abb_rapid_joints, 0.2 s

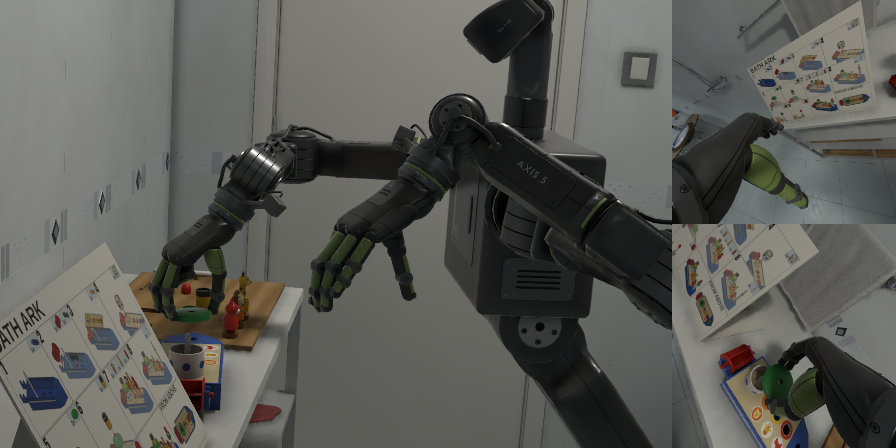R joints 87 17 -86 98 57 -74 60, 506 48 138, 0 -1 -100, 91 41 -1, 51, tips 14 12 124, 24 78 126, 6 79 125, -10 42 56, -22 42 51. L joints 98 104 -61 138 86 -94 52, 297 402 268, -1 0 -100, -94 -35 0, 96, tips 15 12 123, 21 -106 124, 4 -106 125, -13 -107 122, -28 -104 102. Torso joints 413. Base. Camera 456 1646 613, -10 -97 -21, -99 8 6
T_ROB_R: MoveAbsJ [87.5,17.2,-86.3,98.0,56.6,-73.8,59.7], vmax, fine, tool0;
T_ROB_R: g_MoveTo 51.4;
T_ROB_R: Set_thumb [14.5,12.1,124.5];
T_ROB_R: Set_index [23.7,78.2,125.5];
T_ROB_R: Set_middle [6.5,78.9,125.4];
T_ROB_R: Set_ring [-9.9,42.0,56.2];
T_ROB_R: Set_little [-21.8,42.1,50.9];
T_ROB_L: MoveAbsJ [98.0,103.7,-61.3,138.1,85.9,-94.1,51.9], vmax, fine, tool0;
T_ROB_L: g_MoveTo 96.0;
T_ROB_L: Set_thumb [15.0,12.0,123.1];
T_ROB_L: Set_index [21.1,-105.6,124.2];
T_ROB_L: Set_middle [4.0,-106.2,125.3];
T_ROB_L: Set_ring [-12.5,-106.9,121.5];
T_ROB_L: Set_little [-28.1,-104.4,102.2];
Set_torso [413.0];
Set_base [0.0,0.0,0.0];

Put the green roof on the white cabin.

T_ROB_R: MoveAbsJ [86.4,14.7,-87.2,95.6,54.8,-72.7,60.4], vmax, fine, tool0;
T_ROB_R: g_MoveTo 36.6;
T_ROB_R: Set_thumb [15.6,30.1,122.3];
T_ROB_R: Set_index [22.6,68.5,124.3];
T_ROB_R: Set_middle [6.3,70.0,123.9];
T_ROB_R: Set_ring [-10.4,41.5,56.8];
T_ROB_R: Set_little [-21.4,41.7,51.0];
T_ROB_L: MoveAbsJ [98.0,103.7,-61.3,138.2,85.9,-94.2,52.0], vmax, fine, tool0;
Set_base [0.0,-0.1,0.0];
